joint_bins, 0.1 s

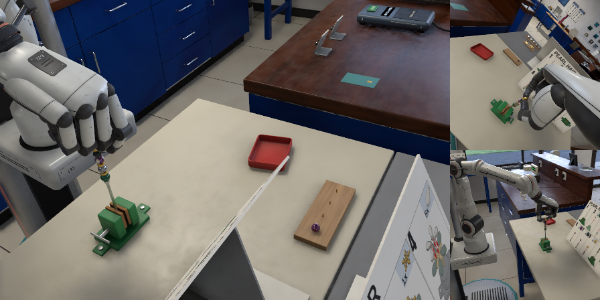R joints 34 -9 114 16 66 -85, 501 -160 187, 0 -1 -100, 95 30 -1, 0, tips 24 51 154, 26 80 156, 9 64 89, -14 60 80, -31 59 72. Torso joints 409. Camera 992 -451 579, -49 62 -61, 82 57 -8

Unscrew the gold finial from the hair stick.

130 139 117 123 151 94 1 128 128 128 128 128 128 128 128 128 128 128 128 128 128 128 128
